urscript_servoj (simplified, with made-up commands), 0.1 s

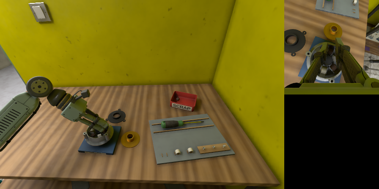R joints -87 76 67 108 64 89 32, 653 136 101, 21 -62 -75, -85 -49 17, 17. Torso joints 608. Base. Camera 359 -165 511, 75 30 -58, 33 -94 -6
servoj([-1.5153, 1.3336, 1.1748, 1.8858, 1.1237, 1.5464, 0.5620])
rq_move(218)
set_torso([0.608])
set_base([0.000, 0.000, 0.0000])

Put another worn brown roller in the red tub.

servoj([-1.5235, 1.3173, 1.1926, 1.8936, 1.1406, 1.5396, 0.5716])
